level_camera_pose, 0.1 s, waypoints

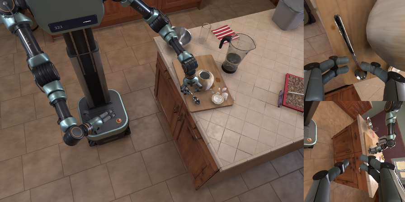R -179 1040 535, 54 51 68, 58 -80 13, 26, tips 0 -22 146, 12 21 146, -12 21 146. L 291 1189 788, 21 97 -14, 98 -21 4, 24, tips 0 21 130, 12 -20 131, -12 -20 131. Camera 1234, 3 85 52, 100 -3 0
R455760384554551568558420513026t500500500i500500500m500500500 L573797447521597486598479504024t500500500i500500500m500500500

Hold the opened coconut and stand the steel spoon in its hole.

Rt500499499i500500501m500500501 L573799447521597486598480505023t500499500
